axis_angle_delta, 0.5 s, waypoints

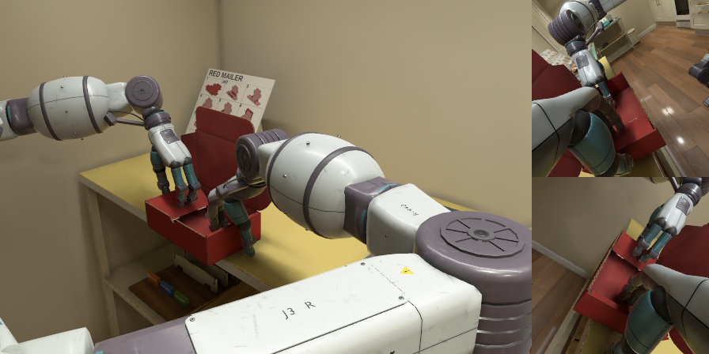R 687 114 876, 10 -5 -99, 12 99 -4, 87, tips 21 4 154, 30 112 154, 6 111 155. L 676 315 916, 0 0 -100, -2 100 0, 42, tips 21 -27 153, 30 -89 154, 6 -90 155. Base. Camera 142 -510 1377, 66 64 -40, 70 -72 0

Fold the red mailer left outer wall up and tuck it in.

right position: 0.0 0.0 -1.2; rotation: -0.99 0.09 0.05 2.4; gripper: 9.1; thumb: 0.0 0.0 0.0; index: 0.1 0.6 0.0; middle: 0.0 0.0 0.0
left position: 0.3 0.3 -1.1; rotation: -0.18 0.81 -0.56 0.5; gripper: 3.6; thumb: 0.0 -0.3 0.0; index: 0.0 0.4 0.0; middle: 0.0 0.0 0.0
base: 0.0 0.0 0.0
